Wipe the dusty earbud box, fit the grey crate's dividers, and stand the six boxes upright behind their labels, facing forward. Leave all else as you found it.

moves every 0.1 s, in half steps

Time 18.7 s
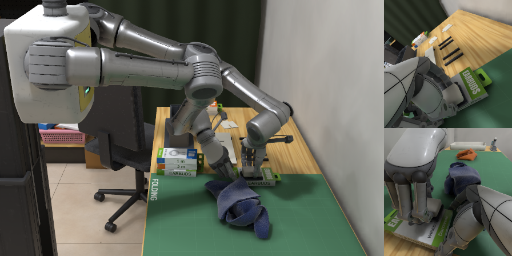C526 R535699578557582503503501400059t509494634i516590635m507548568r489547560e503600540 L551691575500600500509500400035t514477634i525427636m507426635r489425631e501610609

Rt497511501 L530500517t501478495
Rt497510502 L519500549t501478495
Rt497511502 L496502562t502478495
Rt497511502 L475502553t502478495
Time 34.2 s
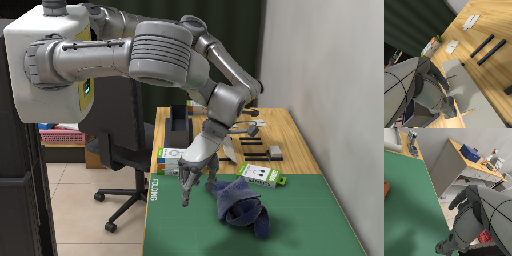C526 R503655484499600500430499428053t511504634i516599635m507547580r489544571e481557445 L526689632473596500503501400007t517466623i518433624m507453573r489456565e494601668

L528462501497500546500t501495498i501504498e536464435
L524456503497500538500e530464441
L504448512499502528500i501505498m500499499r500499499e519456465
L481442523499502518500m500499498e506442496
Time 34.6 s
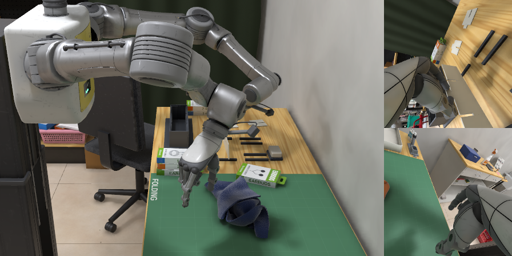C526 R503655484499600500430499428053t511504634i516599635m507547580r489544571e481557445 L528679633449586499503500400007t517466622i518432624m507452572r489455564e500592658

Re502504500 L453442539500500510500t500496499i500504499m500500499e493424522
L432446554500500506500m500500501e481422545
L420452562500500506500e468438563
L414462566500500508500i501505498
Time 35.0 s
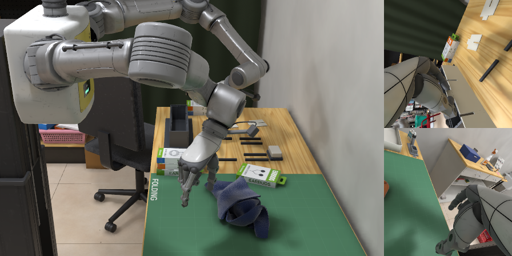C526 R503655484499600500430499428053t511504634i516599635m507547580r489544571e481557444 L514668644445583498503500400007t517466622i518432624m507452573r489455564e496576667

L412468568500500508500t500495499m500500499
L412474568500500508500t500494498i501506497m500500498r500500499
L410486568m500500498
L412500564502500506500m500500498r500500498
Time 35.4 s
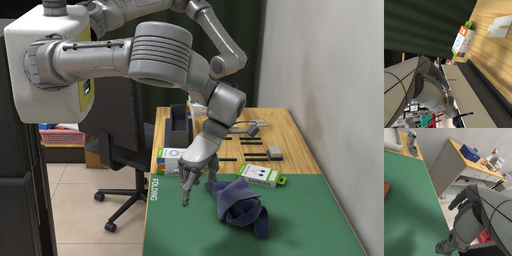C526 R503655484499600500430499428053t511504634i516599635m507547580r489544571e481557444 L496664658441581498503500400007t517465623i518432624m507452571r489455563e484569684

L429510552502500506500
L449512537500500506500
L471508519t500495498i501505498
Lt501496499i501504499m500500501r500500501
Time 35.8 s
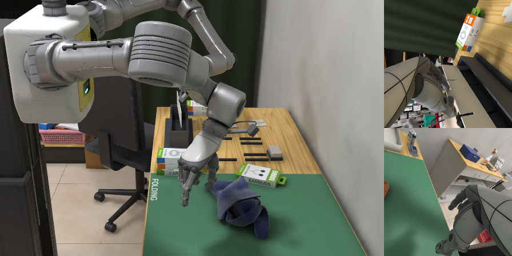C526 R503655484499600500430499428053t511504634i516599635m507547580r489544571e481557444 L487666665439579498503499400007t517465622i518432624m507452570r489455562e478569691

Lm500500502r500500502
Lm500500503
L498500500502500500500r500501502
L500504500506506506500
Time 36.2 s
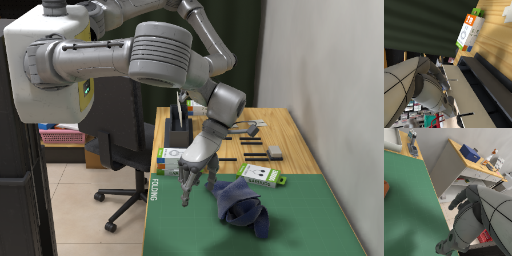C526 R503655484499600500430499428053t511504634i516599635m507547580r489544571e481557444 L487666665438579499502501400007t517465623i518432624m507452573r489455564e478569691

L500510500510512510500
L500508500508510506500
L500502500504504502500
hold
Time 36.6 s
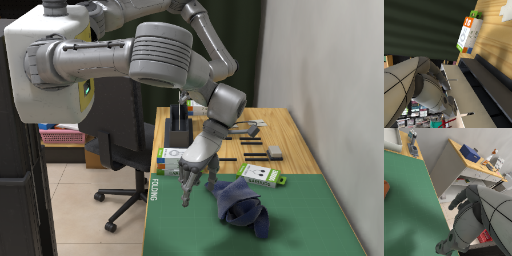C526 R503655484499600500430499428053t511504634i516599635m507547580r489544571e481557445 L487667665435575506497505400007t517465623i519432624m507452573r489456565e482572687

L496498500
hold
hold
hold
L498500500
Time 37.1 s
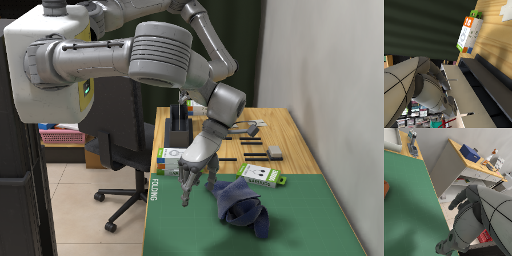C526 R503655484499600500430499428053t511504634i516599635m507547580r489544571e481557444 L487667665435575506497505400007t517465623i519432624m507452573r489456565e482572687

hold
hold
hold
L498504500
L498510498500500502500
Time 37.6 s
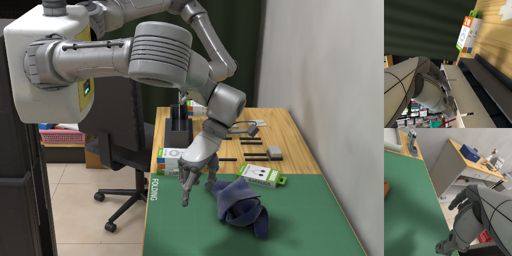C526 R503655484499600500430499428053t511504634i516599635m507547580r489544571e481557444 L487668665435575506497505400007t517465623i519432624m507452573r489456565e482572687

L498512498
L498512500
hold
hold
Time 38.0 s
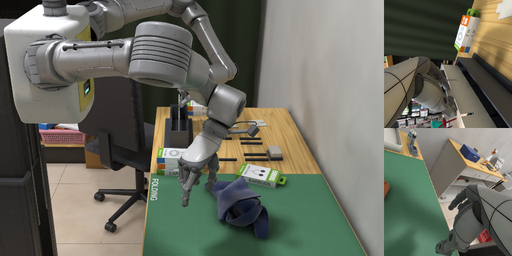C526 R503655484499600500430499428053t511504634i516599635m507547580r489544571e481557444 L487670665434575506496505400007t517465623i519432624m507452573r489456565e483574687

hold
L498512500
L498526500
L498532500
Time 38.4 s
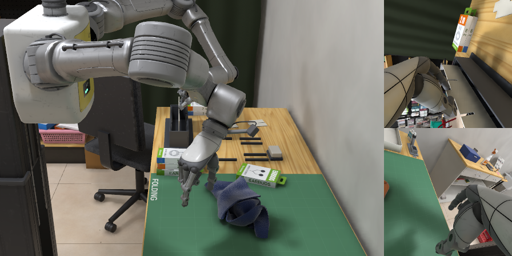C526 R503655484499600500430499428053t511504634i516599635m507547580r489544571e481557444 L487674665434575506497505400007t517465623i519432624m507452573r489456565e483576686

L498532500
L498530500e512520486
L496530500502498498500
L496530498
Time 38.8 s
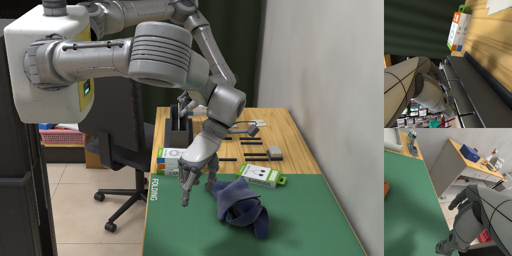C526 R503655484499600500430499428053t511504634i516599635m507547580r489544571e481557444 L487681665434575506497506400007t517465623i519432624m507452573r489456565e485580684

L498528500
L498516500
L498506500
hold
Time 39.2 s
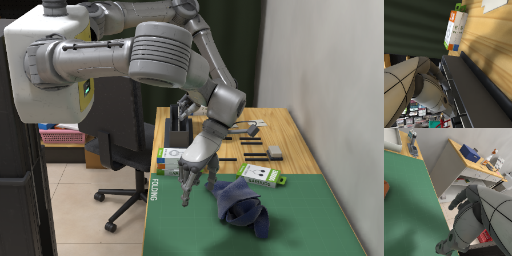C526 R503655484499600500430499428053t511504634i516599635m507547580r489544571e481557444 L487685665434575506497506400007t517465623i519432624m507452573r489456565e486584683

L498498500
Lt500498499
Lt500499500i500501500
Lt500501500i500499500
hold
Lt500501500i500498500
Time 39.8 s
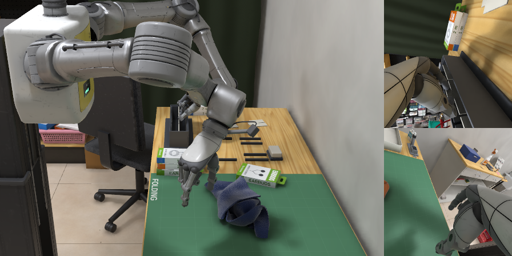C526 R503655484499600500430499428053t511504634i516599635m507547580r489544571e481557444 L487685665434575506497506400008t517466623i519431624m507452573r489456565e486584683

Lt499503500i499497500m500500502r500500502
L498498500m500501505r500501504
Li500499499m500501505r500501505
Li500500499m500500504
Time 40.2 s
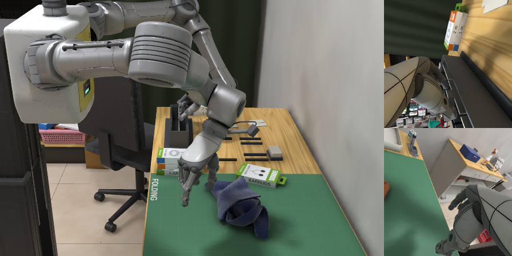C526 R503655484499600500430499428053t511504634i516599635m507547580r489544571e481557444 L487684665434575506497506400011t516469623i518429624m507453578r489457569e486583683

Lr500500502
Lm500500502r500500501
Lr500500501
hold
L498496500t500502500i500499500
L502484502498504498500t499505500i499496500
L510472506498510492500t499507500i499494500
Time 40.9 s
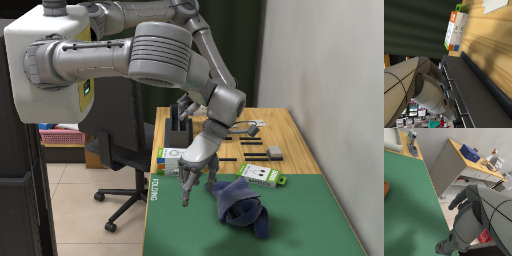C526 R503655484499600500430499428053t511504634i516599635m507547580r489544571e481557444 L487683666435575506496505400014t516471623i518427624m507453580r489457571e486582684

L522466515497520482500
L535466525495530474500
L547478533491542466500
L555494540487548460500
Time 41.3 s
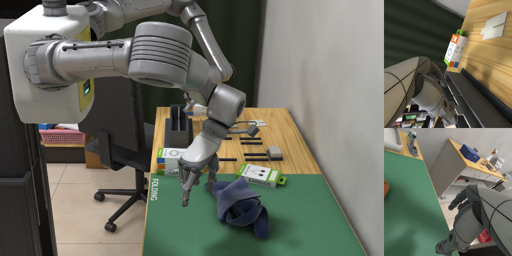C526 R503655484499600500430499428053t511504634i516599635m507547580r489544571e481557444 L495678671452586515476503403022t515476623i517423624m507453580r489457571e481572688

L559504544483552458500
L561512546479552459500
L561520548475552461500
L561526550471552463500e424494556
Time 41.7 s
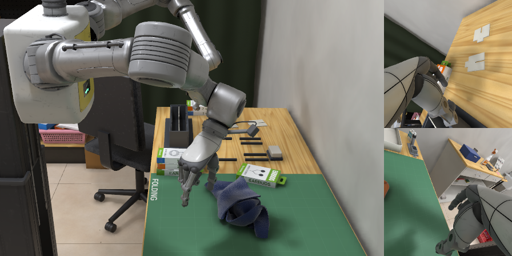C526 R503655484499600500430499428053t511504634i516599635m507547580r489544571e481557444 L510681680485598513442501419022t515476623i517423624m507453580r489457571e468567699

L563530550467552465500e425502552
L565534552465552467500e435516544
L563544554461552473500e451536535
L561552554461552477500e473556523
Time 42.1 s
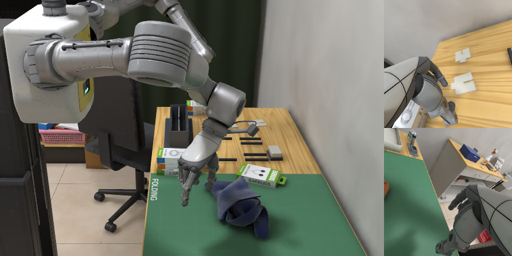C526 R503655484500600500430500428053t511504634i516599635m507547580r489544571e481557444 L526689690506599488415499447022t515476623i517423624m507453580r489457571e455570708

L551548545467542481500e500560508
L537538533474530485500
L520518517486516492500
hold
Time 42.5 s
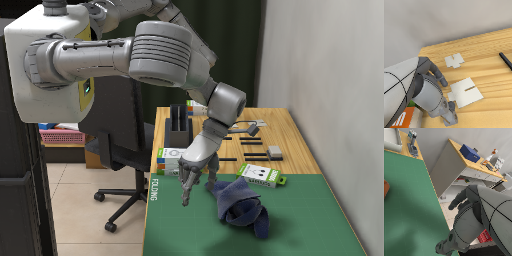C526 R503655485499600500430499428053t511504634i516599635m507547580r489544571e481557444 L534697696510594468405499469022t515476623i517423624m507453580r489457571e457579708

hold
L496498500500498498500
hold
hold
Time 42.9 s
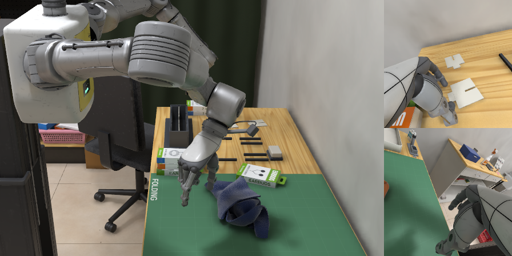C526 R503655484500600500430499428053t511504634i516599635m507547580r489544571e481557444 L534697696511594467405500468022t515476623i517423624m507453580r489457571e456580709

hold
hold
hold
L498496496
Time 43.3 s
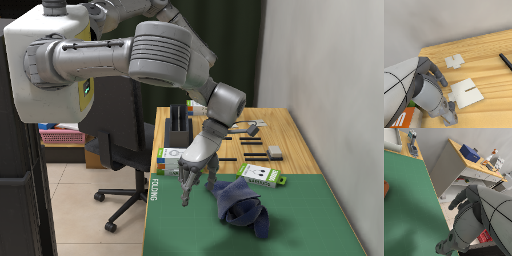C526 R503655484499600500430499428053t511504634i516599635m507547580r489544571e481557445 L534697696511594468405500468022t515476623i517423624m507453580r489457571e456580709

hold
hold
hold
L500510498t501495500i501504500
L500522498t501494500i501505500
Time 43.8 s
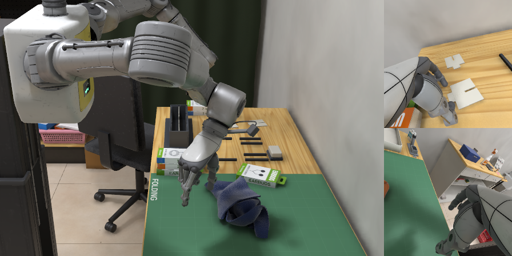C526 R503655484499600500430499428053t511504634i516599635m507547580r489544571e481557445 L535698696511594468405500468021t515475623i517424624m507453580r489457571e456581709

L498526498t501494500i501505500
L498524498t501494500i500505500
L498514498t501494500i500505500
Lt501494500i500505500
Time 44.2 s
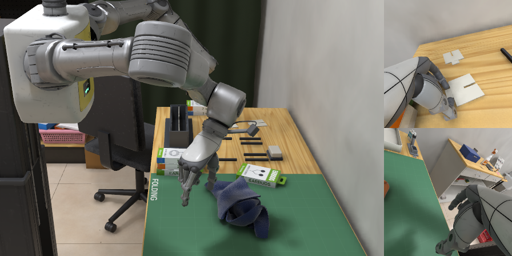C526 R503655484499600500430499428053t511504634i516599635m507547580r489544571e481557445 L535703696511594467405500468009t517467622i518430624m507453580r489457571e456585709

Lt501495500i501505500
Lt500499500i500501500
Lt500496498i500503498m500500499r500500499
Lt501494498i501505498m500500496r500500497
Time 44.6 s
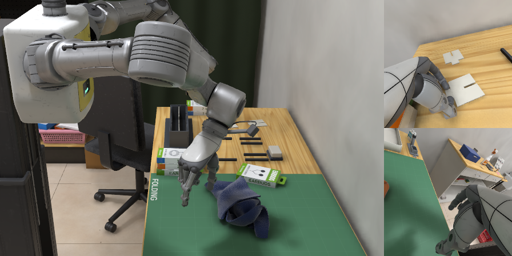C526 R503655484499600500430499428053t511504634i516599635m507547580r489544571e481557445 L535703696511594468405500468007t517466622i518432623m507453579r489457571e456585709

L498500498502500500500
L498492496512500504500m500500496r500500497
L500482492522500509500m500500497r500500497
L504468486536500511500e529458481
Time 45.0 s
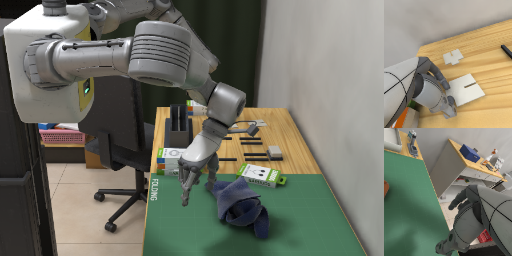C526 R503655485499600500430499428053t511504634i516599635m507547580r489544571e481557445 L535701696508597478405500468006t517465622i519432624m507453574r489457566e459582707

L503458480548500515500m500500497r500500497e531460479
L501458476551500519500e545460467
L505460472553500519500m500500497r500499497e561466454
L507464468553500519500e572472442
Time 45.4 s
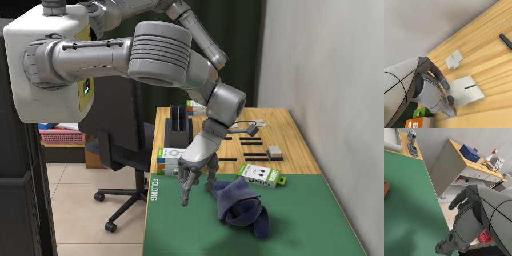C526 R503655484499600500430499428053t511504634i516599635m507547580r489544571e481557445 L536693692495599516405501468006t517465622i519432624m507453571r489456563e466574702

L509466464553500519500m500499498r500499499
L509462468548500517500r500498499
L505454472542498515500
L497448480530488511500
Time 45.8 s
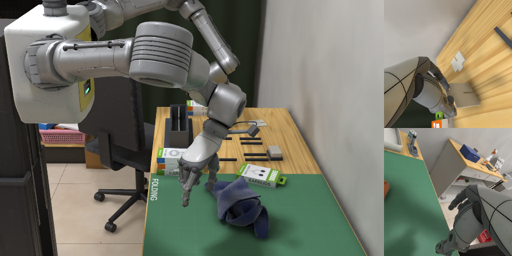C526 R503655484499600500430499428053t511504634i516599635m507547580r489544571e481557445 L537684688484588545406500466007t517465622i519432624m507452570r489454562e479569690

L486444486518474507500
L476448489508458504500
L470456493504444504500
L464464495502438504500
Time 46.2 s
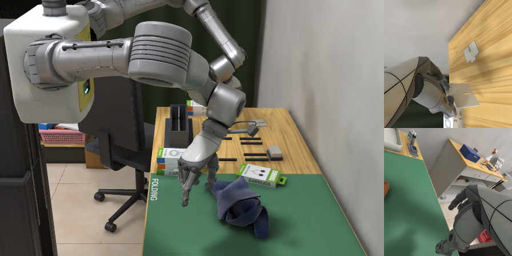C526 R503655484499600500430499428053t511504634i516599635m507547580r489544571e481557444 L531674686467584542422500438007t517465622i519432624m507452570r489454562e482565685

L464470495502436502500
L462474497502434502500
L460478497502434504500
L460480497502436504500
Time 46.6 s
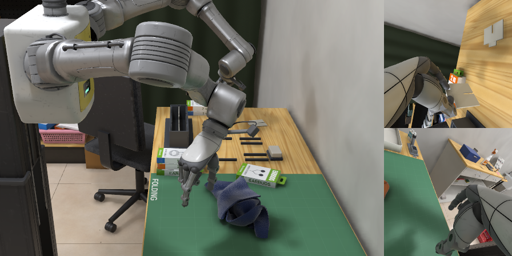C526 R503655484499600500430499428053t511504634i516599635m507547580r489544571e481557444 L523669684450583523459500409007t517465622i519432624m507452570r489454562e483566684

L460482499502436504500
L460484499500434502500
L460484499500434502500e498514506
L458484501500434504500e496506506
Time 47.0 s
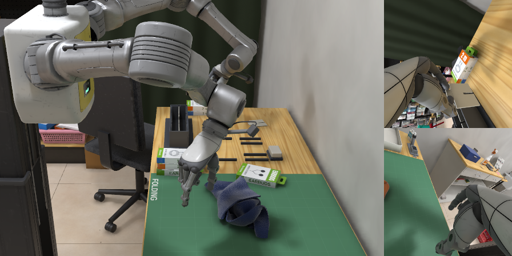C526 R503655484499600500430499428053t511504634i516599635m507547580r489544571e481557444 L514666683444582497506500400007t517465622i519432624m507452570r489454562e482569686

L458482499500436504500
L456482499498436502500
L456484501498434502500
L454486501498434504500
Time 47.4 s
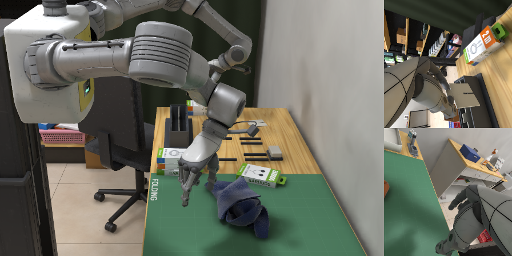C526 R503655484499600500430499428053t511504634i516599635m507547580r489544571e481557444 L506662681450581470551500414007t517465622i519432624m507452570r489454562e477570692

L454488499498434504500
L454490499498436502500
L452494497498436502500
L452500497498434502500e445504540
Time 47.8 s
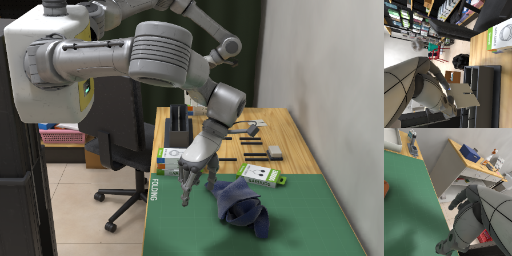C526 R503655484499600500430499428053t511504634i516599635m507547580r489544571e481557444 L497661680468580450584500446007t517465622i519432624m507452570r489454562e466571701

L452506497496434500500e435508544
L450514495496434500500
L452518495496438500500
L460518497498448500500
